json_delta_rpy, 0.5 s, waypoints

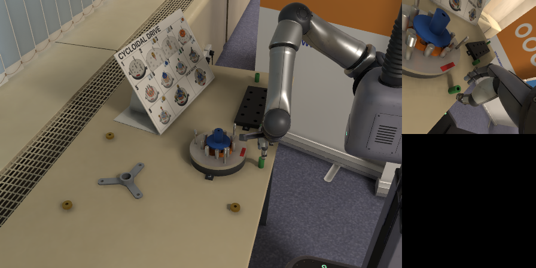R 345 7 62, 0 0 -100, 25 -97 0, 33, tips 12 17 104, 20 62 106, 5 62 105, -8 34 55. Base. Camera 239 1022 903, 22 -76 -61, -96 -28 0

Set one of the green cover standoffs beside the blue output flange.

{"arm": {"position": {"x": 0.9, "y": -0.9, "z": -29.5}, "rotation": {"roll": 0.1, "pitch": 0.0, "yaw": 0.5}, "grip": 0.30, "thumb": {"thumb_x": 0.1, "thumb_y": 5.4, "thumb_z": -1.0}, "index": {"index_x": 0.0, "index_y": -5.0, "index_z": -0.9}, "middle": {"middle_x": 0.0, "middle_y": -3.5, "middle_z": 0.0}, "ring": {"ring_x": 0.0, "ring_y": 0.0, "ring_z": -1.1}}, "base": {"forward": 0.0, "left": 0.2, "turn_left": 0.0}}
